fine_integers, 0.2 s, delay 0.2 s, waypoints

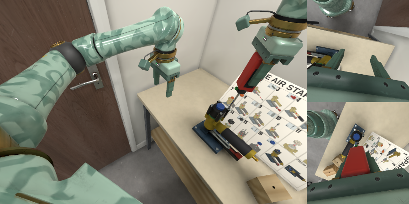R 551 -60 338, 0 0 -100, 96 29 0, 42. L 480 193 244, 0 0 -100, 50 87 0, 73. Base. Camera 131 39 568, 60 33 -73, 49 -87 0
55092,-6050,33808,-18707,-25205,-59,4184,48045,19309,24352,8048,30338,-12,7252,0,0,0

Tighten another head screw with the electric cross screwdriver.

54943,-5593,35818,-18601,-25242,51,3277,48064,19299,24356,8049,30339,-10,7252,-16,-10,1
